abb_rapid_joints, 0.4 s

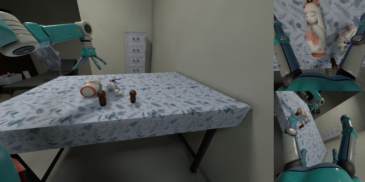R joints 31 42 -16 131 94 -45 54, 390 -73 325, 20 98 -7, 95 -18 25, 126, tips 0 -73 123, 72 0 123, 0 72 123, -72 0 123. L joints 37 70 -9 63 -115 102 -17, 460 648 149, 4 3 -100, 100 -8 4, 126, tips 0 100 105, 102 0 102, 0 -102 102, -102 0 102. Torso joints 364. Camera 151 55 269, 72 55 -42, 60 -80 0
T_ROB_R: MoveAbsJ [31.1,42.4,-15.5,130.6,93.5,-45.4,54.2], vmax, fine, tool0;
T_ROB_R: g_MoveTo 126.1;
T_ROB_R: Set_thumb [0.0,-72.5,123.2];
T_ROB_R: Set_index [72.4,0.0,123.3];
T_ROB_R: Set_middle [0.0,72.4,123.3];
T_ROB_R: Set_ring [-72.4,0.0,123.3];
T_ROB_L: MoveAbsJ [37.3,70.3,-8.7,63.0,-115.4,101.6,-16.6], vmax, fine, tool0;
T_ROB_L: g_MoveTo 126.1;
T_ROB_L: Set_thumb [0.0,99.7,104.5];
T_ROB_L: Set_index [102.2,0.0,102.2];
T_ROB_L: Set_middle [0.0,-102.3,102.2];
T_ROB_L: Set_ring [-102.4,0.0,102.1];
Set_torso [364.0];

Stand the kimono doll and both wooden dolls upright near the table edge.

T_ROB_R: MoveAbsJ [31.1,42.4,-15.6,130.6,93.5,-45.4,54.2], vmax, fine, tool0;
T_ROB_L: MoveAbsJ [35.4,69.9,-8.4,61.4,-115.4,99.2,-16.2], vmax, fine, tool0;
T_ROB_L: Set_thumb [0.0,91.2,110.3];
T_ROB_L: Set_index [93.0,0.0,109.6];
T_ROB_L: Set_middle [0.0,-93.1,109.5];
T_ROB_L: Set_ring [-93.1,0.0,109.5];
